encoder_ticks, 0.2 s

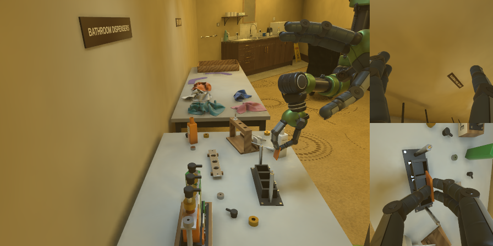R joints -35 -1 104 15 -108 35, 423 33 196, 45 17 -88, 89 -3 45, 0, tips 0 -8 145, 12 8 146, -12 8 146. L joints 35 3 141 -11 -87 -46, 512 495 571, 96 28 -8, -25 64 -73, 126, tips 0 75 145, 12 -74 147, -12 -74 147. Torso joints 838. Base. Camera 660 914 653, 12 -92 -37, -99 -10 -7
1650,2032,3235,2224,817,2447,0,0,-8,145,12,8,146,-12,8,146,2447,2077,3656,1926,1064,1522,126,0,75,145,12,-74,147,-12,-74,147,838,0,0,2048

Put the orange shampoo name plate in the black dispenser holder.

1616,2133,3018,2243,815,2498,0,0,6,138,12,-2,142,-12,-2,141,2448,2077,3657,1926,1063,1521,126,0,75,145,12,-74,147,-12,-74,147,838,0,0,2048
